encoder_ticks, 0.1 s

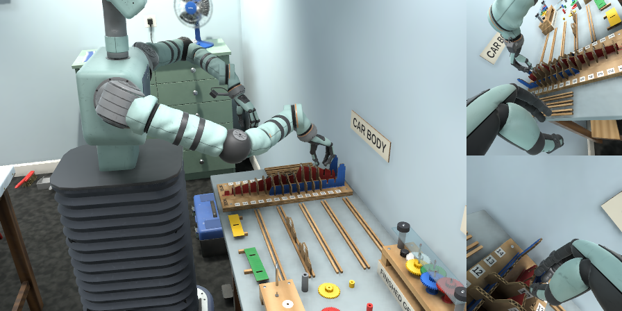R joints 66 18 -54 63 52 -77 73, 624 -23 78, 0 0 -100, 100 8 0, 11, tips 12 28 104, 18 52 106, 3 52 105. L joints 52 78 -59 129 77 -53 38, 406 193 137, 0 0 -100, -70 71 0, 30, tips 12 -18 105, 18 -60 106, 4 -61 105. Torso joints 286. Base. Camera 265 -1309 751, 5 90 -43, 100 -8 -5
2796,2249,1438,2766,2638,1167,2883,11,12,28,104,18,52,106,3,52,105,2636,2936,1373,3511,2929,1443,2479,30,12,-18,105,18,-60,106,4,-61,105,286,0,0,2048

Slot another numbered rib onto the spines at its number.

2794,2246,1435,2758,2632,1176,2881,13,13,27,104,18,52,106,3,52,105,2637,2935,1373,3508,2932,1443,2476,30,12,-18,105,18,-60,106,4,-61,105,286,0,0,2048
